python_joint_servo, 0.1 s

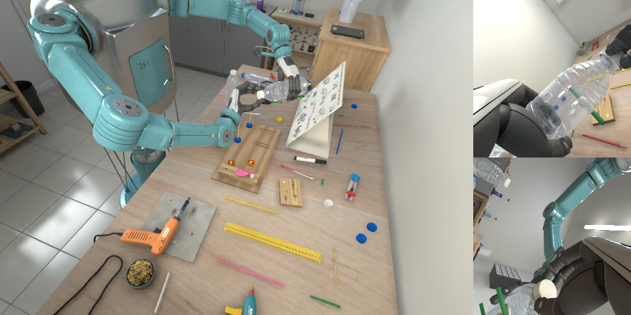R joints 82 30 -111 87 53 48 -45, 519 41 1041, 68 73 -1, -65 61 45, 22, tips 15 28 124, 24 65 125, 6 66 125. L joints 85 43 -82 89 81 -38 1, 606 126 1014, 17 -18 -97, -68 69 -25, 19, tips 20 -30 122, 21 -65 124, 4 -63 124. Torso joints 327. Base. Camera 666 -668 1471, -19 67 -72, 94 34 7
right.servo_j([1.432, 0.531, -1.945, 1.519, 0.921, 0.835, -0.793])
right.gripper.move(0.022)
right.move_thumb(0.015, 0.028, 0.124)
right.move_index(0.024, 0.065, 0.125)
right.move_middle(0.006, 0.066, 0.125)
left.servo_j([1.480, 0.742, -1.432, 1.549, 1.422, -0.667, 0.010])
left.gripper.move(0.019)
left.move_thumb(0.020, -0.030, 0.122)
left.move_index(0.021, -0.065, 0.124)
left.move_middle(0.004, -0.063, 0.124)
torso.move(0.327)
base.move(0.000, 0.000, 0.000)

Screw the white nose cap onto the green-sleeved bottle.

right.servo_j([1.249, 0.488, -1.834, 1.464, 1.088, 1.003, -0.620])
right.gripper.move(0.007)
right.move_thumb(0.018, 0.053, 0.116)
right.move_index(0.022, 0.052, 0.121)
right.move_middle(0.005, 0.053, 0.120)
left.servo_j([1.479, 0.744, -1.433, 1.552, 1.420, -0.664, 0.008])
left.gripper.move(0.004)
left.move_thumb(0.022, -0.050, 0.116)
left.move_index(0.020, -0.049, 0.119)
left.move_middle(0.004, -0.060, 0.123)
